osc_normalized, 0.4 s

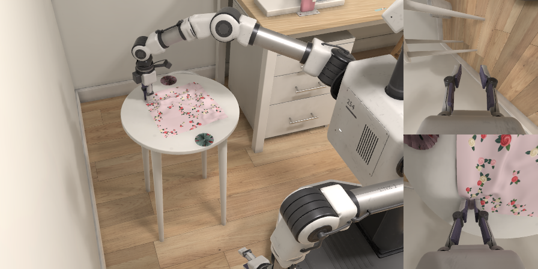R 635 -583 636, 0 0 -100, -29 96 0, 14. L 483 91 481, 7 -78 -62, -14 61 -78, 40. Camera 813 688 1662, -21 -69 -70, -96 30 0

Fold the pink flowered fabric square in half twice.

[0.008, -0.023, -0.004, 0.008, 0.000, -0.002, 0.54, 0.000, -0.001, 0.000, 0.000, 0.000, 0.000, 0.17]
